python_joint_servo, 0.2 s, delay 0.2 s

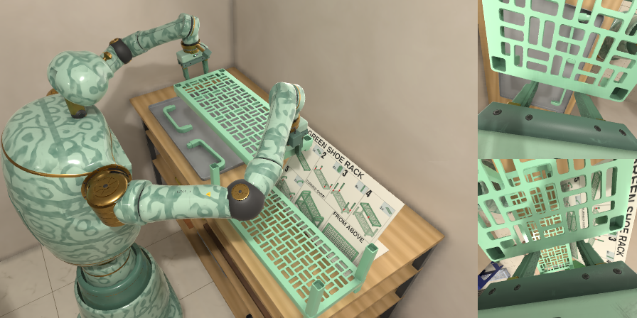R joints 108 44 -76 83 140 -136 -2, 563 -292 1108, 10 -3 -99, 99 3 10, 70. L joints 106 42 -72 87 143 -140 10, 551 260 1108, 10 2 -100, -100 -2 -10, 70. Torso joints 292. Base. Camera 34 -880 1825, 38 62 -68, 85 -53 -1
right.servo_j([1.884, 0.771, -1.334, 1.444, 2.445, -2.372, -0.033])
right.gripper.move(0.070)
left.servo_j([1.842, 0.729, -1.264, 1.518, 2.490, -2.440, 0.175])
left.gripper.move(0.070)
torso.move(0.292)
base.move(0.000, 0.000, 0.000)

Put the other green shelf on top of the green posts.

right.servo_j([1.888, 0.755, -1.338, 1.446, 2.461, -2.353, -0.009])
left.servo_j([1.841, 0.714, -1.259, 1.526, 2.491, -2.416, 0.190])
base.move(0.000, -0.017, 0.001)
